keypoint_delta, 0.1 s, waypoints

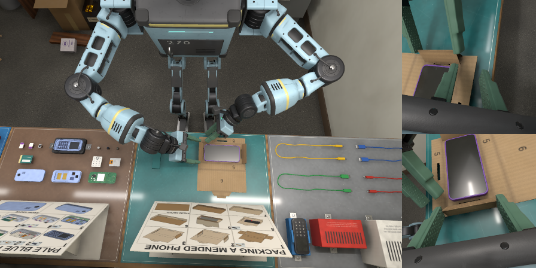R -16 897 292, 74 67 4, -3 10 -99, 80. L 30 900 358, -65 70 -30, 3 41 91, 34. Base. Camera 932, 0 93 38, 100 0 0

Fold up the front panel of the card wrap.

R500501501500502489501498509 L500500493499499500500500500 B500501500
